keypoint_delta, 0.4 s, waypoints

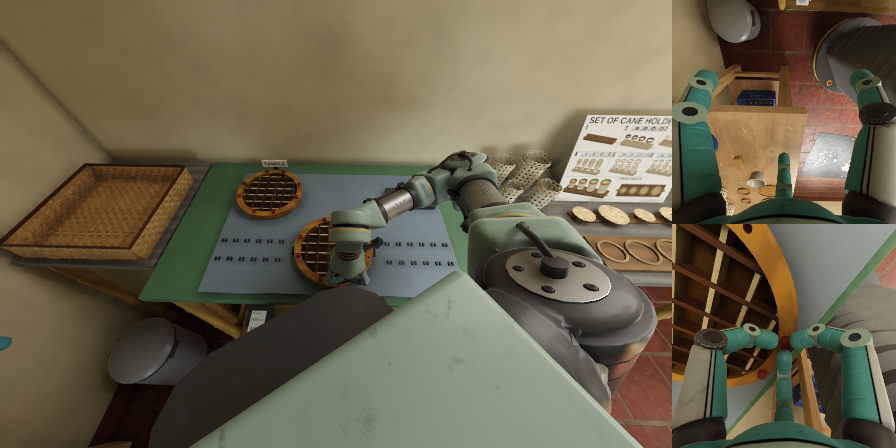R 29 594 263, 0 100 0, -2 0 -100, 15, tips 0 -16 132, 14 8 132, -13 8 132. L -515 328 10, 0 100 0, 86 0 51, 142, tips 0 82 147, 71 -41 147, -71 -41 147. Base. Head -30 53. Camera 644, 0 80 60, 100 0 0

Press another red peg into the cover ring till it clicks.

R603483615500500504500500495t500499501i501501501m499501501 L501500500499500500499499500 B500500500
